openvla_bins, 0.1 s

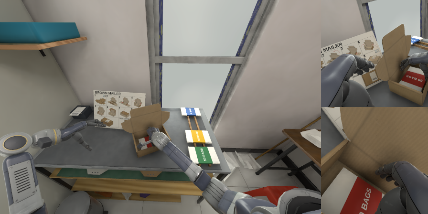R -67 221 742, -8 64 76, -36 -73 58, 96, tips 15 -16 121, 21 107 124, 4 108 124, -13 108 121, -27 99 105. L -309 141 518, 50 57 65, -24 81 -53, 96, tips 15 12 123, 21 -106 124, 4 -106 125, -12 -107 121, -28 -105 102. Base. Camera 1511, 0 -79 -62

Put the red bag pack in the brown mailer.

128 115 116 120 130 125 255 128 126 127 128 128 128 128 128 128 128 128 128 128 128 128 128 128 128 128 128 128 255 128 128 128 128 128 128 128 128 128 128 128 128 128 128 128 128 128 128
